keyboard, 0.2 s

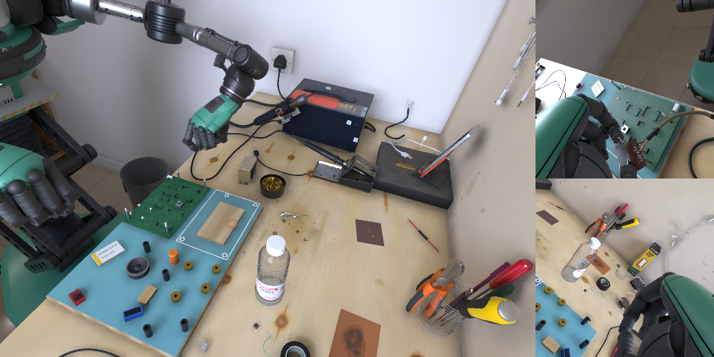R -253 324 282, 26 97 -5, 95 -26 -16, 0, tips 17 39 106, 20 51 108, 7 44 68, -10 41 60, -21 40 55. L -111 434 616, -1 100 -2, 79 1 61, 14, tips 17 -27 106, 17 -66 107, 6 -45 63, -10 -42 56, -22 -42 51. Base. Camera 558, 5 64 77, 100 -7 0

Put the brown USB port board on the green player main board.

L> a7 f1 s12 k1 l1 x14
